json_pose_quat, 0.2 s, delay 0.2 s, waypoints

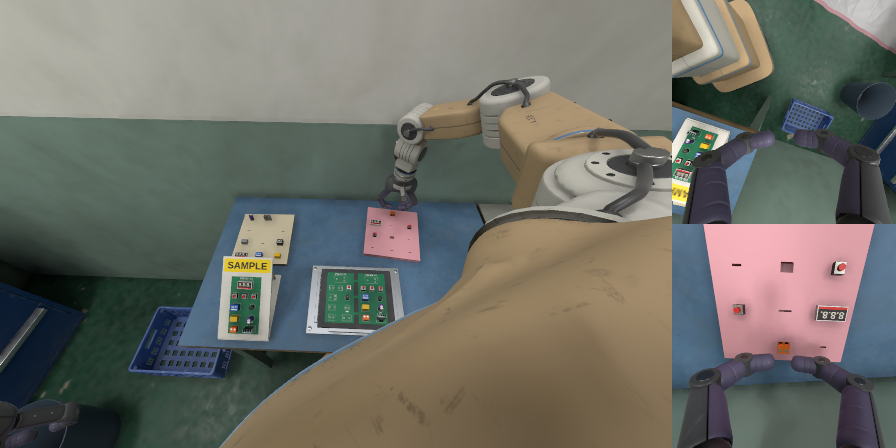R 354 -539 47, 0 0 -100, 75 66 0, 16, tips 0 -18 129, 0 15 128. L 320 287 200, 0 0 -100, 31 95 0, 19, tips 0 18 130, 0 -17 130. Base. Head -40 53. Camera 74 -49 659, 46 -39 -80, -64 -77 0
{"right": {"position": [0.354, -0.539, 0.047], "rotation": [0.002, -0.411, -0.911, 0.000], "gripper": 0.016, "thumb": [0.000, -0.018, 0.129], "index": [0.000, 0.015, 0.128]}, "left": {"position": [0.320, 0.287, 0.200], "rotation": [0.001, -0.155, -0.988, -0.001], "gripper": 0.019, "thumb": [0.000, 0.018, 0.130], "index": [0.000, -0.017, 0.130]}, "base": [0.000, 0.000, 0.000], "head": [-0.697, 0.918]}

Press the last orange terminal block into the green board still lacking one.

{"right": {"position": [0.355, -0.540, 0.027], "gripper": 0.023, "thumb": [0.000, -0.020, 0.130], "index": [0.000, 0.019, 0.130]}, "left": {"rotation": [-0.001, -0.152, -0.988, 0.003], "gripper": 0.020}, "head": [-0.695, 0.918]}
